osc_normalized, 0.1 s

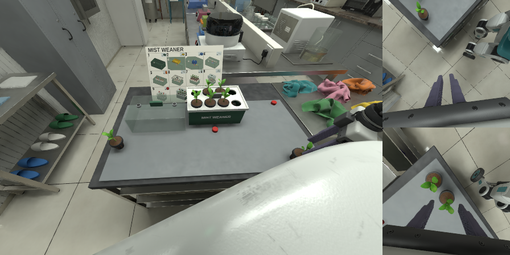R 189 -531 112, 16 7 -98, -43 90 0, 71. L 311 360 290, 0 0 -100, -84 -54 -1, 20. Base. Head -23 52. Camera 140 -29 528, 57 -24 -78, -39 -92 0

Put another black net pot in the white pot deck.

[0.002, 0.000, -0.083, 0.002, 0.004, 0.002, -0.07, 0.000, 0.000, 0.000, 0.000, 0.000, 0.000, 0.69, 0.000, 0.000, 0.000, 0.000, 0.000]
